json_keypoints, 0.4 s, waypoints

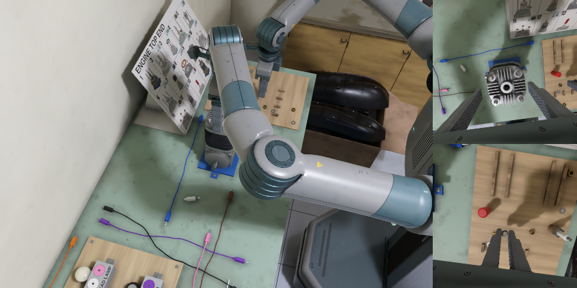R 584 -235 879, 0 0 -100, 1 -100 0, 15. L 654 32 1045, 0 0 -100, 1 -100 0, 104. Base. Camera 466 737 1924, 16 -55 -82, -96 -29 0
{"right": {"points": [583.9, -235.1, 998.6, 583.7, -217.3, 878.7, 584.0, -252.5, 878.6]}, "left": {"points": [654.3, 32.2, 1164.8, 654.7, -29.6, 1044.8, 654.0, 94.0, 1044.8]}, "base": [0.0, 0.0, 0.000]}

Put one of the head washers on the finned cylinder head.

{"right": {"points": [608.9, -161.7, 1103.2, 608.5, -145.6, 983.2, 608.7, -177.9, 983.2]}, "left": {"points": [612.8, 127.9, 1210.8, 613.4, 57.8, 1090.8, 612.5, 198.4, 1090.9]}}
